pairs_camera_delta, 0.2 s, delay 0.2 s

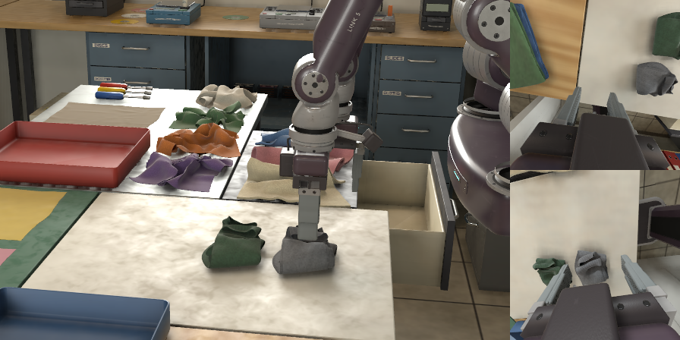R 132 20 1483, -4 93 36, 99 8 -10, 94. L 81 80 1218, -2 94 35, 12 -34 93, 50. Base. Camera 1456, 2 -94 -34

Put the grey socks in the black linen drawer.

R: position x=-18 y=+32 z=-39 rotation rx=-0.6 ry=-0.1 rz=+0.3 | L: position x=+0 y=+0 z=+0 | base forward=+0 left=+0 turn_left=+0.0
